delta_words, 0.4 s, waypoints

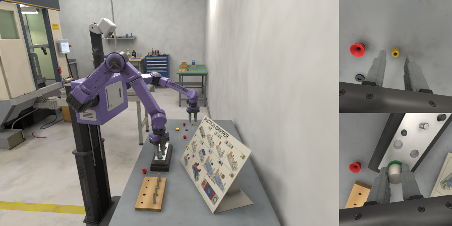R -63 603 1036, 0 100 0, 84 0 55, 23. L 173 647 1620, 0 100 0, 99 0 17, 34. Base. Camera 689, -1 34 94, 100 2 0

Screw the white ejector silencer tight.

R right 0 cw 1 close 12 L down 23 near 2 B500500500
